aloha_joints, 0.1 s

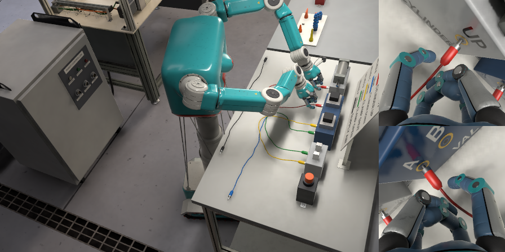R joints 74 7 -82 65 41 -79 -82, 550 3 65, 52 -16 -84, -80 25 -55, 0, tips 0 16 98, 20 0 123, 0 -16 72, -20 0 123. L joints 94 31 -124 83 55 -26 -93, 591 132 65, 52 -17 -84, 80 -25 55, 0, tips 0 -16 97, 20 0 123, 0 16 73, -20 0 123. Torso joints 551. Base. Camera 319 -1294 1437, -21 63 -75, 98 13 -16
[1.644, 0.549, -2.167, 1.454, 0.963, -0.460, -1.619, 0.00, 0.000, -0.016, 0.097, 0.020, 0.000, 0.123, 0.000, 0.016, 0.073, -0.020, 0.000, 0.123, 1.283, 0.119, -1.426, 1.135, 0.718, -1.374, -1.426, 0.00, 0.000, 0.016, 0.098, 0.020, 0.000, 0.123, 0.000, -0.016, 0.072, -0.020, 0.000, 0.123, 0.551, 0.000, 0.000, 0.000]

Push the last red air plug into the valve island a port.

[1.637, 0.553, -2.162, 1.463, 0.945, -0.466, -1.609, 0.00, 0.000, -0.023, 0.085, 0.020, 0.000, 0.123, 0.000, 0.017, 0.079, -0.020, 0.000, 0.123, 1.283, 0.118, -1.426, 1.134, 0.719, -1.375, -1.426, 0.00, 0.000, 0.024, 0.085, 0.020, 0.000, 0.123, 0.000, -0.017, 0.080, -0.021, 0.000, 0.123, 0.551, 0.000, 0.000, 0.000]
